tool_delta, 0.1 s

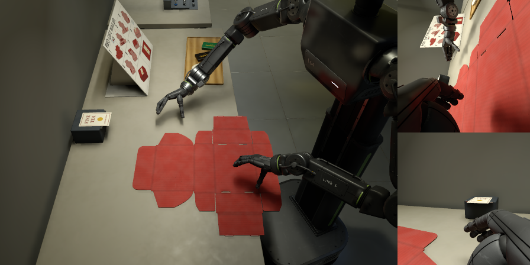R -106 933 1007, -14 64 -76, -96 -28 -6, 81, tips 13 -10 103, 18 89 104, 3 90 105, -11 90 102, -24 88 86. L 176 924 695, -48 87 -13, 59 21 -78, 81, tips 13 10 103, 18 -89 104, 3 -89 106, -11 -90 102, -24 -88 86. Base. Camera 991, 1 72 70, 100 -1 0

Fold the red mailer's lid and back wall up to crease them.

R490530534496522497500t500500500i500500500m500499500r500500500l500500500 L534484488509490523500t500500500i500500500 B500500500
